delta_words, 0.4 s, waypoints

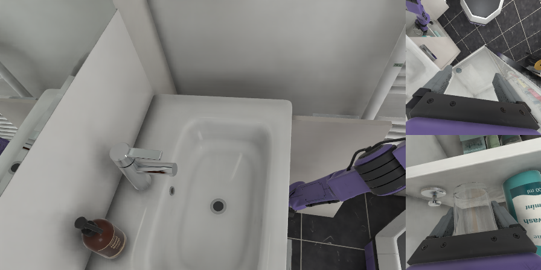R 8 1013 402, -80 57 17, -20 0 -98, 80. L 299 332 -87, 0 100 0, 55 0 -83, 94. Camera 1441, -12 81 58, 99 15 0

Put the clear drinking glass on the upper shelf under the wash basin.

R right 1 up 1 open 11 L right 0
